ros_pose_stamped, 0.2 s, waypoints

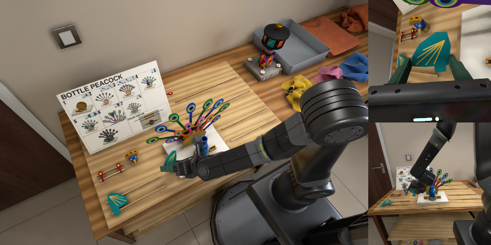R 359 397 120, 55 55 -63, 15 -80 -58, 71. Base. Camera 62 513 944, 46 -27 -85, -48 -88 2
pose: {position: {x: 0.3589, y: 0.3969, z: 0.1202}, orientation: {x: -0.903, y: 0.020, z: -0.295, w: 0.312}}
gripper: {position: 0.0712}
base: {forward: 0.0000, left: 0.0000, turn_left: 0.000}

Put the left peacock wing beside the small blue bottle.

pose: {position: {x: 0.3623, y: 0.3401, z: 0.1120}, orientation: {x: -0.854, y: 0.015, z: -0.502, w: 0.135}}
gripper: {position: 0.0679}
base: {forward: -0.0004, left: 0.0001, turn_left: 0.000}
